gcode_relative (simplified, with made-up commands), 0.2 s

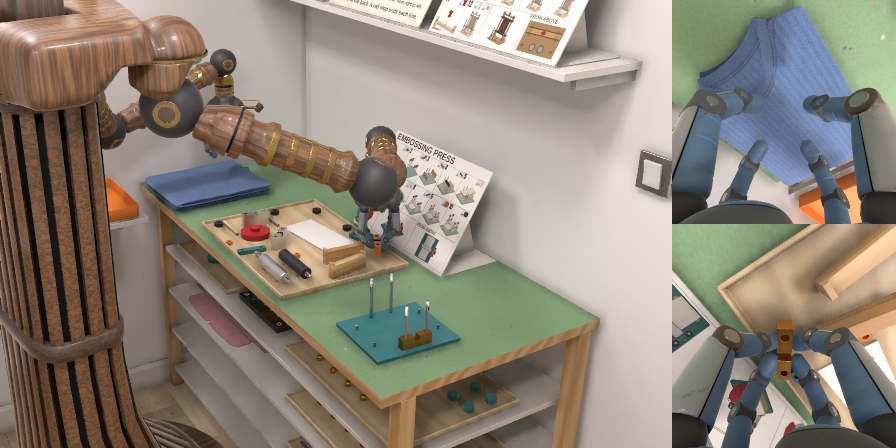R 723 -160 46, 0 0 -100, -14 99 0, 24, tips 0 -22 178, 22 2 178, 2 21 178, -20 -2 178. L 665 508 136, 0 0 -100, 0 -100 0, 70, tips 0 45 179, 45 0 179, 0 -45 179, -45 0 179. Base. Camera -706 -1751 1030, 57 71 -40, 78 -62 1

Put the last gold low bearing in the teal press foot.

T1 G91 G1 X-1.7 Y-1.9 Z30.1 A0.0 B0.0 C-0.3 S8.8
T1 M100 (thumb) 0.0 0.6 -1.1
T1 M100 (index) -2.2 -0.4 -1.2
T1 M100 (middle) -1.5 -1.8 -0.6
T1 M100 (ring) 1.2 1.4 -0.9
T2 G91 G1 X0.0 Y0.0 Z0.0 A0.0 B0.0 C0.0 S70.1
